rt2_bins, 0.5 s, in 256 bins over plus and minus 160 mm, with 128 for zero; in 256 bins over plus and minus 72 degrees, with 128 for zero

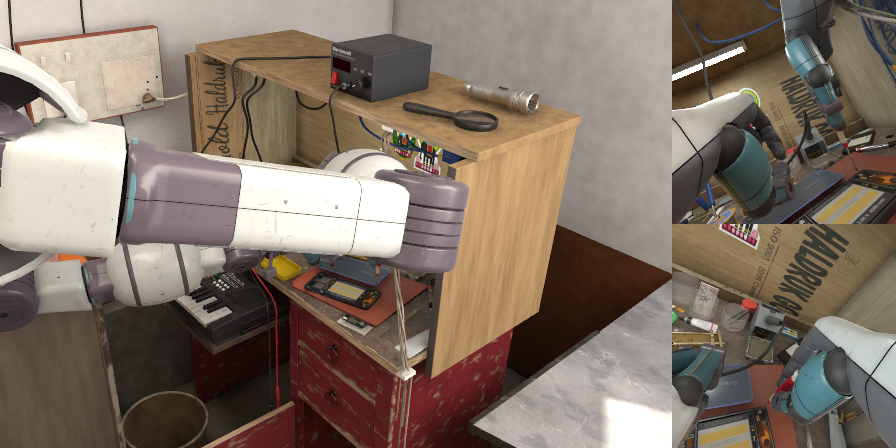R 801 0 862, 7 4 -100, 96 -26 6, 0, tips 22 44 153, 25 70 155, 9 56 79. L 794 100 831, 72 -25 -65, -66 5 -75, 0, tips 24 -45 133, 27 -72 135, 9 -54 93. Base. Camera -74 -853 1592, 58 66 -47, 76 -65 3

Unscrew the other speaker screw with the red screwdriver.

0 126 127 128 128 127 73 255 128 128 128 128 128 128 128 128 128 128 128 128 128 128 128 255 128 128 128 128 128 128 128 128 128 128 128 128
